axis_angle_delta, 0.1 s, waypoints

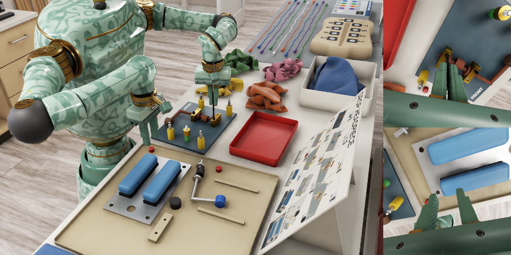R 382 -215 131, 1 1 -100, -6 -100 -1, 30. L 460 60 115, -1 1 -100, -97 -24 1, 4. Base. Camera 881 -895 737, -39 72 -57, 90 44 -6

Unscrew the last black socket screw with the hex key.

right position: 0.0 0.0 0.0
left position: 0.0 0.0 0.4; rotation: -0.02 0.01 -1.00 23.7; gripper: 0.0
base: 0.0 0.0 0.0
